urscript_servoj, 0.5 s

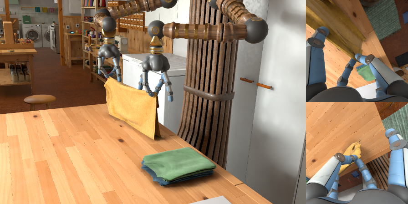R joints 33 74 -98 108 72 -87 -108, 604 -46 1081, 1 0 -100, -100 -8 -1, 0, tips 0 -10 177, 115 0 177, 1 5 173, -115 0 177. L joints 74 72 -99 115 70 -90 47, 572 384 1080, 0 0 -100, -100 -8 0, 0, tips 0 5 179, 115 0 177, 0 -15 179, -115 0 177. Torso joints 545. Base. Camera 1319 1535 1440, -52 -81 -28, -85 53 3
servoj([0.5724, 1.2969, -1.7092, 1.8818, 1.2587, -1.5240, -1.8812]) # right
rq_move(255) # right
set_thumb([0.000, -0.010, 0.177]) # right
set_index([0.115, 0.000, 0.177]) # right
set_middle([0.001, 0.005, 0.173]) # right
set_ring([-0.115, 0.000, 0.177]) # right
servoj([1.2878, 1.2541, -1.7221, 2.0152, 1.2150, -1.5717, 0.8273]) # left
rq_move(255) # left
set_thumb([0.000, 0.005, 0.179]) # left
set_index([0.115, 0.000, 0.177]) # left
set_middle([0.000, -0.015, 0.179]) # left
set_ring([-0.115, 0.000, 0.177]) # left
set_torso([0.545])
set_base([0.000, 0.000, 0.0000])

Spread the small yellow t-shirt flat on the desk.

servoj([0.5502, 1.2770, -1.7190, 1.7974, 1.2413, -1.4942, -1.9350]) # right
set_thumb([0.000, 0.009, 0.163]) # right
set_middle([0.000, -0.017, 0.157]) # right
set_ring([-0.116, 0.000, 0.177]) # right
servoj([1.2498, 1.2322, -1.7293, 1.9352, 1.1922, -1.5459, 0.7927]) # left
set_thumb([0.000, -0.019, 0.162]) # left
set_middle([0.000, 0.021, 0.154]) # left
